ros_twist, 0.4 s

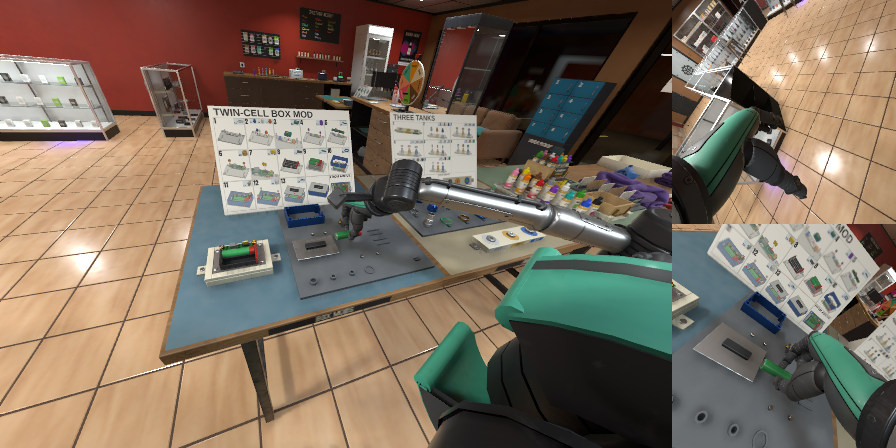R 419 -384 63, 8 -3 -100, 93 -35 9, 4, tips 15 34 124, 16 62 125, 6 45 62, -10 43 56, -22 41 51. L 477 359 298, 0 0 -100, -85 -53 0, 96, tips 15 12 123, 21 -106 124, 4 -106 125, -13 -107 122, -28 -104 102. Base. Head -40 30. Camera 132 -58 396, 58 -56 -59, -64 -76 9

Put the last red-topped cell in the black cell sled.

right_twist: {linear: {x: 0.072, y: 0.200, z: 0.022}, angular: {x: -0.02, y: -0.08, z: -0.01}}
right_gripper: {position: 0.000}
right_thumb: {thumb_x: 0.000, thumb_y: 0.000, thumb_z: 0.000}
right_index: {index_x: 0.000, index_y: 0.000, index_z: 0.000}
right_middle: {middle_x: 0.000, middle_y: 0.000, middle_z: 0.000}
right_ring: {ring_x: 0.000, ring_y: 0.000, ring_z: 0.000}
right_little: {little_x: 0.000, little_y: 0.000, little_z: 0.000}
left_twist: {linear: {x: 0.000, y: 0.000, z: 0.000}, angular: {x: 0.00, y: 0.00, z: 0.00}}
left_gripper: {position: 0.096}
left_thumb: {thumb_x: 0.000, thumb_y: 0.000, thumb_z: 0.000}
left_index: {index_x: 0.000, index_y: 0.000, index_z: 0.000}
left_middle: {middle_x: 0.000, middle_y: 0.000, middle_z: 0.000}
left_ring: {ring_x: 0.000, ring_y: 0.000, ring_z: 0.000}
left_little: {little_x: 0.000, little_y: 0.000, little_z: 0.000}
cmd_vel: {linear: {x: 0.000, y: 0.000}, angular: {z: 0.000}}
head: {pan: 0.00, tilt: 0.00}
